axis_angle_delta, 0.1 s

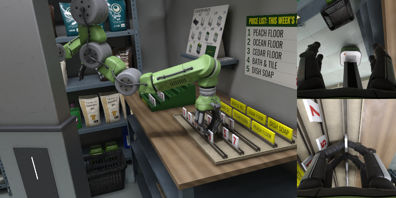R 58 -625 64, -1 0 -100, -40 92 0, 4, tips 18 -11 147, 18 10 147, -18 6 148, -18 -8 147. L 639 102 167, 0 0 -100, 0 -100 0, 126, tips 18 74 147, 18 -74 147, -18 -74 147, -18 74 147. Base. Camera -852 -596 503, 93 20 -31, 18 -98 -9

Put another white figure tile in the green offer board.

right position: 0.0 0.0 0.0; gripper: 0.0; thumb: 0.0 1.2 -0.4; index: 0.0 -1.6 -0.7; middle: 0.0 -1.4 -0.8; ring: 0.0 1.2 -0.6
left position: 0.0 0.0 0.0; rotation: 0.02 -1.00 -0.02 0.1
base: 0.0 0.0 0.0
